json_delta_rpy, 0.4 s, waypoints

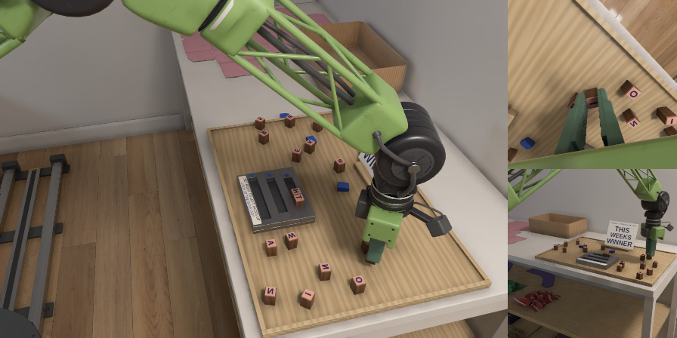R 1009 -213 39, 0 0 -100, -54 -84 0, 17. Camera 725 -653 651, 13 75 -65, 98 -17 -1

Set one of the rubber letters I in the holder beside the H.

{"arm": {"position": {"x": -22.5, "y": 48.6, "z": 28.1}, "rotation": {"roll": -0.6, "pitch": -1.3, "yaw": 30.2}, "grip": 0.11}}
